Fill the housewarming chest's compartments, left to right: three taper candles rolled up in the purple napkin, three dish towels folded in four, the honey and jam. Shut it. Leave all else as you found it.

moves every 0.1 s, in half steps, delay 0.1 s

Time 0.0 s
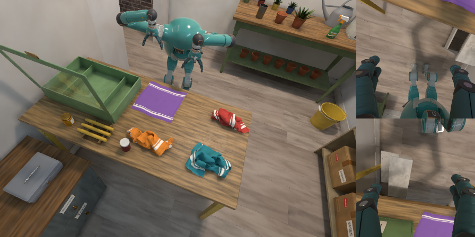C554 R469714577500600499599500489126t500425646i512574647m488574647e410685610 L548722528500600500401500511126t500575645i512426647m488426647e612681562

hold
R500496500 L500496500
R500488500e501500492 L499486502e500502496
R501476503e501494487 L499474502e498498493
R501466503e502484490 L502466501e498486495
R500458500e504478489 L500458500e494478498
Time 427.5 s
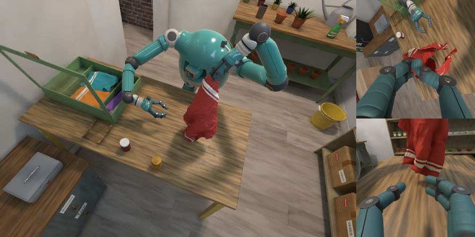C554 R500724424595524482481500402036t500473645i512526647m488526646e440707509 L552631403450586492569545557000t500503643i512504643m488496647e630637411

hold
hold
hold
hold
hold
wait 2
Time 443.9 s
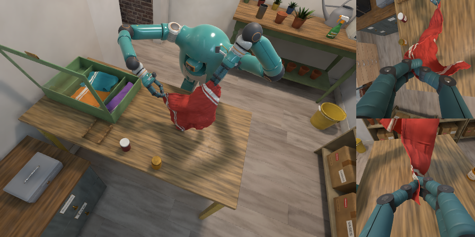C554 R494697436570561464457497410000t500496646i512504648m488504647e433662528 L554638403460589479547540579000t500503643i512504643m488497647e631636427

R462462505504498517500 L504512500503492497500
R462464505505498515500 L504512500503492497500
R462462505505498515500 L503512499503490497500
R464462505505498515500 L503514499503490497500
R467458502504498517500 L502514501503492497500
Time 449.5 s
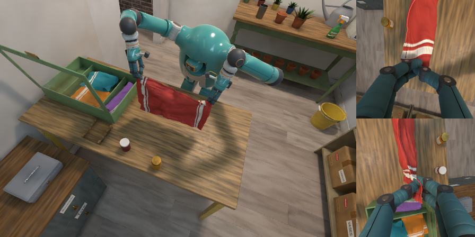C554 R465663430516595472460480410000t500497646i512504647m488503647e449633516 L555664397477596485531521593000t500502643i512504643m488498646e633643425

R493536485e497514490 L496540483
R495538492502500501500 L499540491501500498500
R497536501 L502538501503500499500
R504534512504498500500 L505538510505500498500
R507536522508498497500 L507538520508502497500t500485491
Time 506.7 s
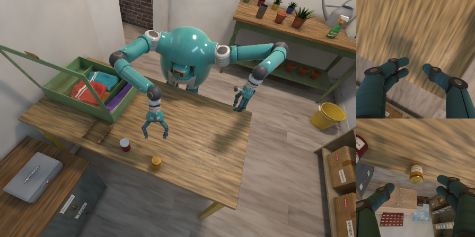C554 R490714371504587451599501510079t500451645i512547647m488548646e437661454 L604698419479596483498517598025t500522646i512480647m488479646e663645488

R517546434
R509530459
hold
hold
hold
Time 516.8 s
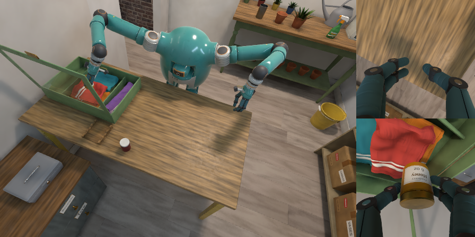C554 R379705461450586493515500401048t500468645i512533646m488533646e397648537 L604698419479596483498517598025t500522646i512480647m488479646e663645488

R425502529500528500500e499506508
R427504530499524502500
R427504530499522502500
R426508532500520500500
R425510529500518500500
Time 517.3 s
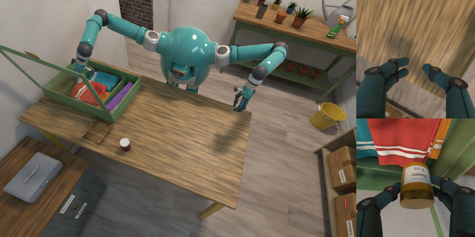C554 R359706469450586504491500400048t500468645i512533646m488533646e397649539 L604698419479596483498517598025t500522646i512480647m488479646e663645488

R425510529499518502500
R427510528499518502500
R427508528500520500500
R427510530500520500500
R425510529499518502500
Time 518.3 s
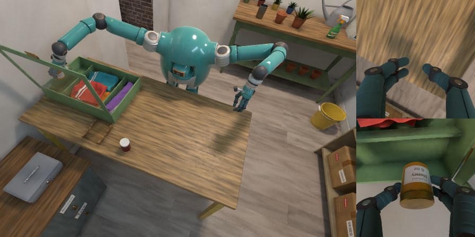C554 R327711482453587518464500407048t500468645i512533646m488533646e395651532 L604698419479596483498517598025t500522646i512480647m488479646e663645488

hold
hold
R498512499
R495526502
R492532503
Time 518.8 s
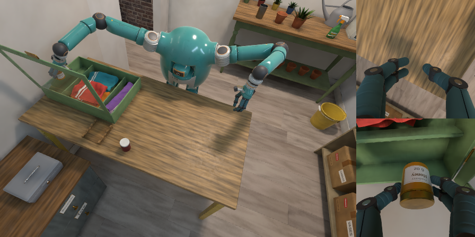C554 R327713482453586518464500407048t500468645i512533646m488533646e395651533 L604698419479596483498517598025t500522646i512480647m488479646e663645488

R492530503
R495532502
R497532501
R498532499
R500532500
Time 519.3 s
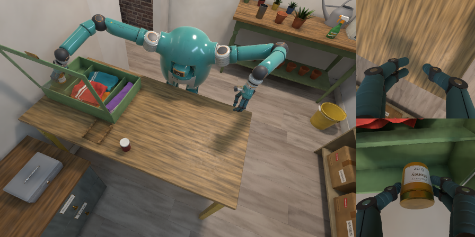C554 R325722483453586518464500407048t500468645i512533646m488533646e395652531 L604698419479596483498517598025t500522646i512480647m488479646e663645488

R499532502
R500532500
R500532500
R502532501
R500532500
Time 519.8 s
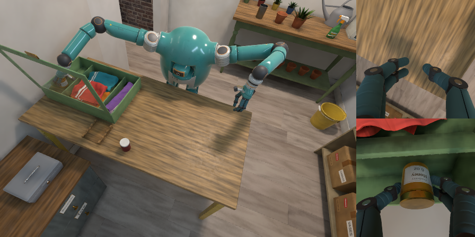C554 R325731483453586518464500407048t500468645i512533646m488533646e394654528 L604698419479596483498517598025t500522646i512480647m488479646e663645488

R500530500
R500518500
hold
hold
hold
hold
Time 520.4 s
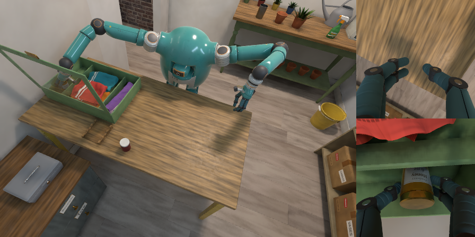C554 R324737483453586518464500407048t500468645i512533646m488533646e394656526 L604698419479596483498517598025t500522646i512480647m488479646e663645488

R500500500
R500504500
R502508501
R502508501
R501506498
R501506498
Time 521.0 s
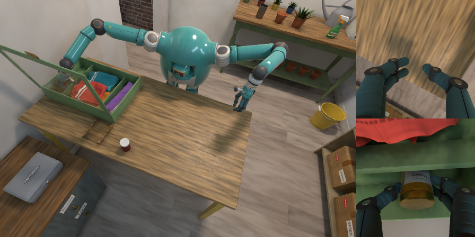C554 R325738483453586518464500407048t500468645i512533646m488533646e394656526 L604698419479596483498517598025t500522646i512480647m488479646e663645488

R500506500
R500506500
hold
hold
R502500501
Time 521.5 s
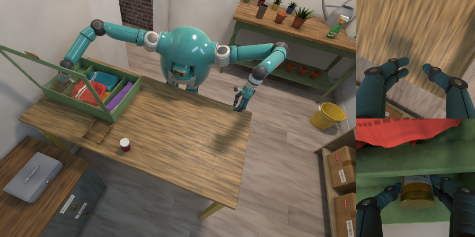C554 R324740483453586518464499407048t500468645i512533646m488533646e393657525 L604698419479596483498517598025t500522646i512480647m488479646e663645488

hold
hold
R500502500
R500504500
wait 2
Rt500508498i500493499m500493499
Rt500499500i500499500m500499500
Rt500498500i500501500m500501500
Rt500498500i500503500m500503500
Rt500497500i500504500m500504500
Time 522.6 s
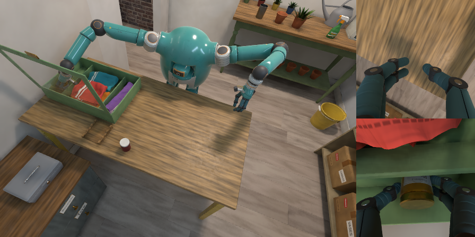C554 R325740483453586518464499407051t500466645i512534646m488534646e393657525 L604698419479596483498517598025t500522646i512480647m488479646e663645488

R500502500t500492500i500508500m500508500
Rt500488500i500510500m500510500
hold
hold
hold
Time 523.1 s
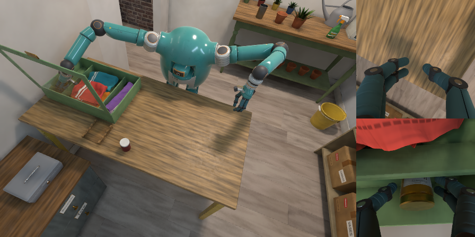C554 R325740483453586518464499407072t500455645i512544646m488544647e393657525 L604698419479596483498517598025t500522646i512480647m488479646e663645488

hold
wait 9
R502478501
R504458500
R505448498
R508450497
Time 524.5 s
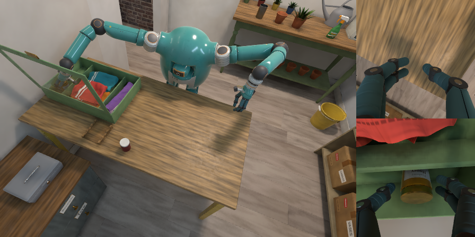C554 R325736483453586518464499407075t500453645i512545646m488545646e394656527 L604698419479596483498517598025t500522646i512480647m488479646e663645488

R515452495
R519454495
R524456494
R526458495
R527460491
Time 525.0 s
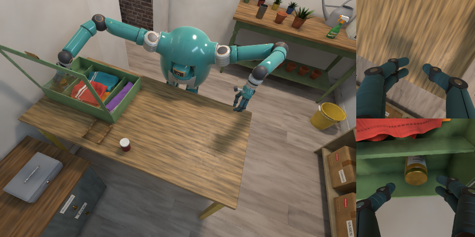C554 R329723482452586518464499407075t500453645i512545646m488545646e395652531 L604698419479596483498517598025t500522646i512480647m488479646e663645488

R526458493
R529458492
R526462493
R517476496
hold
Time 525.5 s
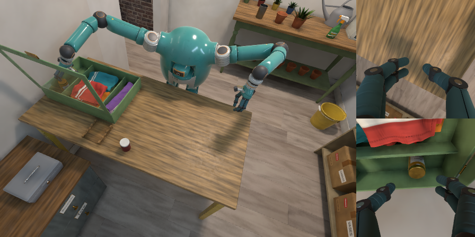C554 R337712480452586517464499407075t500453645i512545646m488545646e396650535 L604698419479596483498517598025t500522646i512480647m488479646e663645488

hold
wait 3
R500502500
hold
hold
hold
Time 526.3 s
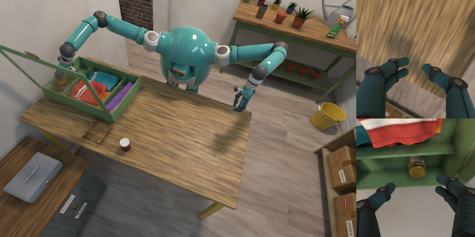C554 R337711480453586518464499407075t500453645i512546646m488545646e396649535 L604698419479596483498517598025t500522646i512480647m488479646e663645488

R538494485500490500500t500499500i500502500m500502500
R573490470500478500500
R589486463500472500500
R586486465502474501500
R587486463501474498500
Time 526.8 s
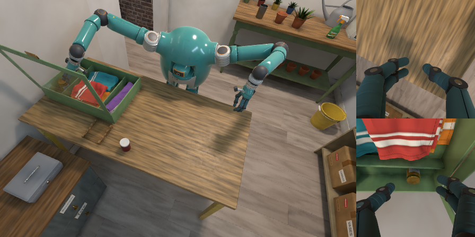C554 R352709473450586510479499402078t500452645i512547646m488547646e397648538 L604698419479596483498517598025t500522646i512480647m488479646e663645488

R587488463501474498500
R586488465501474498500
R587488463500474500500
R589490463500472500500
R588492465501470498500
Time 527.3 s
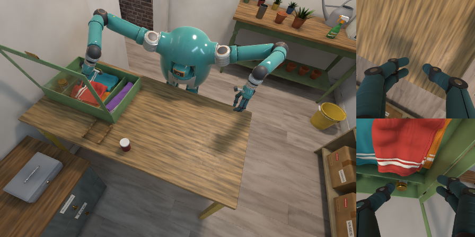C554 R375706463449586498504500400078t500452645i512547646m488547646e397648537 L604698419479596483498517598025t500522646i512480647m488479646e663645488

R586494465501466498500
R587496463500464500500
R586496465500466500500
R588496465501466498500
R588496465501466498500
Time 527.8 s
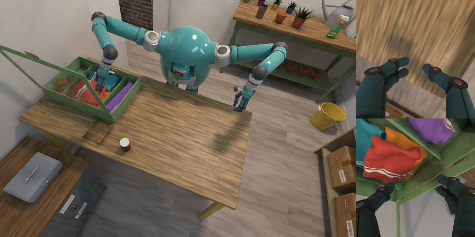C554 R399704453452586483534500406078t500452645i512547646m488547646e396649530 L604698419479596483498517598025t500522646i512480647m488479646e663645488

R586496465500466500500e499504452
R586496465500464500500e503500448
R587496463500464500500e504500444
R584500459501466498500
R581500456501466498500
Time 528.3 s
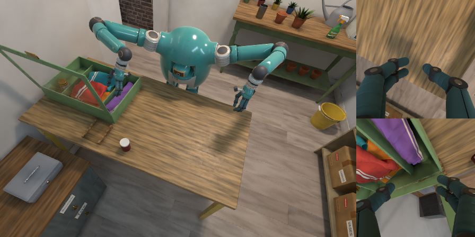C554 R422704442460586469563501422078t500452645i512547646m488547646e396650517 L604698419479596483498517598025t500522646i512480647m488479646e663645488

R578502448501468498500
R575506443500470500500
R574506441500470500500
R572506440498470499500
R570506439498470499500e527506435
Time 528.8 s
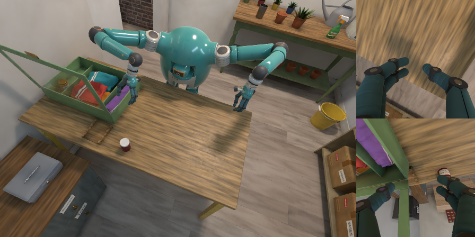C554 R443704427471586459582501443078t500452645i512547646m488547646e400653497 L604698419479596483498517598025t500522646i512480647m488479646e663645488

R564510439500470500500
R551514434500474500500
R535524432501480498500
R511530427499488497500
R491538424
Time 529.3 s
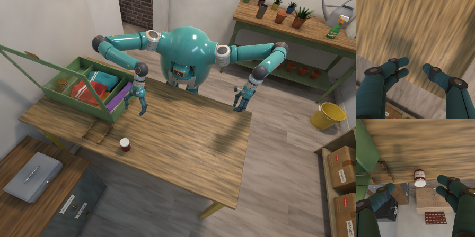C554 R457709409481587454593501464078t500452645i512547646m488547646e408656481 L604698419479596483498517598025t500522646i512480647m488479646e663645488

R479544421
R477546420e520524469
R475546420
R477540425
R486526454
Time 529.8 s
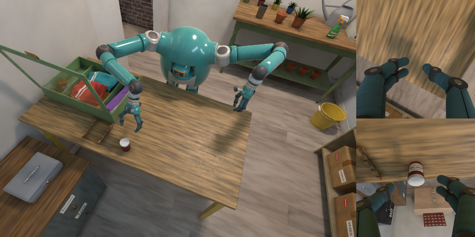C554 R451720388482587454593501464078t500452645i512547646m488547646e413663472 L604698419479596483498517598025t500522646i512480647m488479646e663645488

R496508483
hold
hold
hold
hold
hold
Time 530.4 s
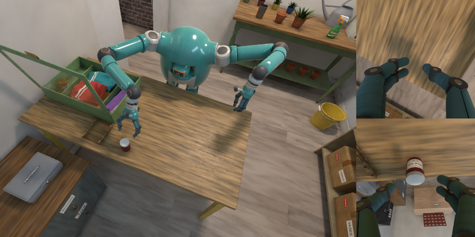C554 R450722384482587453593500464078t500452645i512547646m488547646e415666469 L604698419479596483498517598025t500522646i512480647m488479646e663645488

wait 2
R497514492
R492530486
R490538481
R490538481
R492536482
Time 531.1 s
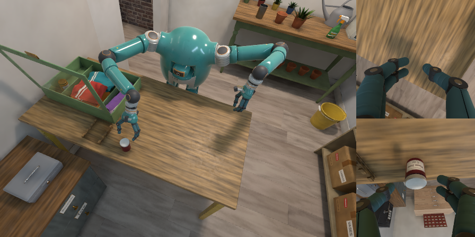C554 R448728381482587454593500464078t500452645i512547646m488547646e416669468 L604698419479596483498517598025t500522646i512480647m488479646e663645488

R492536482
R492536482
R495536481
R493536480
R494534483
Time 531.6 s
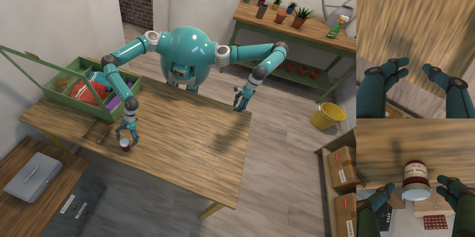C554 R446738376482587454593501464078t500452645i512547646m488547646e419674465 L604698419479596483498517598025t500522646i512480647m488479646e663645488

R495520490
hold
R500500500
hold
Rt500505500i500495500m500495500
hold
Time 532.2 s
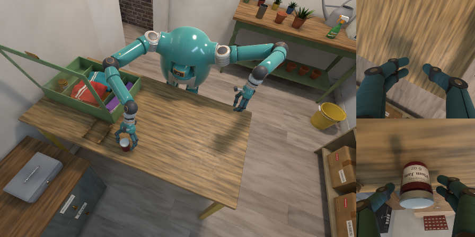C554 R445742374482587453593501464078t500452645i512547646m488547646e420677464 L604698419479596483498517598025t500522646i512480647m488479646e663645488

Rt500505500i500495500m500495500
Rt500505500i500495500m500495500
Rt500505500i500495500m500495500
Rt500505500i500495500m500495500
Rt500505500i500495500m500495500
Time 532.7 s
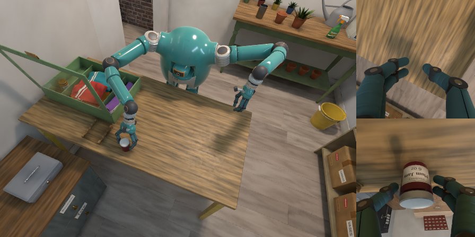C554 R445742374482587453593501464062t500460645i512539646m488539646e420677464 L604698419479596483498517598025t500522646i512480647m488479646e663645488

Rt500505500i500495500m500495500
Rt500505500i500495500m500495500
Rt500505500i500495500m500495500
Rt500499500i500499500m500495500
Rt500503500i500498500m500498500
Rt500509498i500493499m500494499
Rt500517496i500489498m500490498
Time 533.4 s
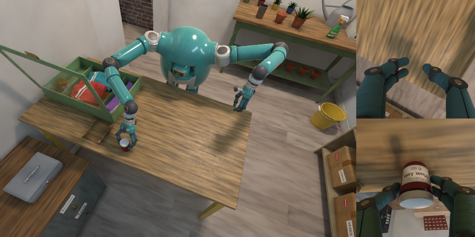C554 R445742374482587453593501464050t500466645i512534647m488533647e420677464 L604698419479596483498517598025t500522646i512480647m488479646e663645488

Rt500517496i500487498m500488498
Rt500517496i500486497m500487497
Rt500517496
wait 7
R502490501e500488500
R502480501
R501474498
R500474500
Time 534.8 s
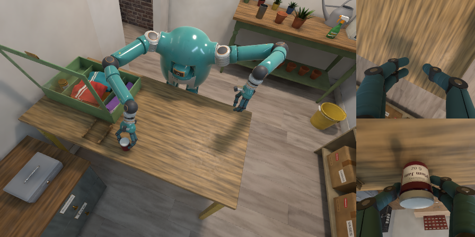C554 R445739374482587454593501464048t500467645i512533646m488532646e420675464 L604698419479596483498517598025t500522646i512480647m488479646e663645488

R502474501
R502476501
R500486500
hold
R500498500
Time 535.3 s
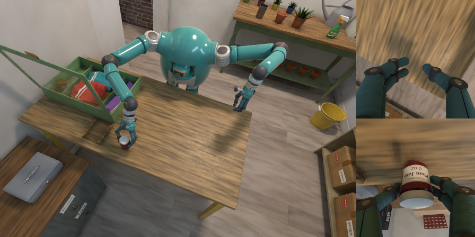C554 R446735374482587454593501464048t500467645i512533646m488532646e420673464 L604698419479596483498517598025t500522646i512480647m488479646e663645488

hold
R503492503
R507470520
R515446538
R521436551
R522440555
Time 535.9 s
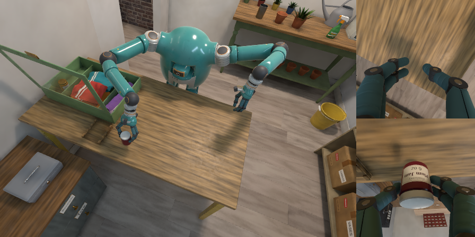C554 R448727379482586453593500464048t500467645i512533646m488532646e418670467 L604698419479596483498517598025t500522646i512480647m488479646e663645488

R521446557
R520454559e483466523
R520462565e481468527
R520466570
R520466572
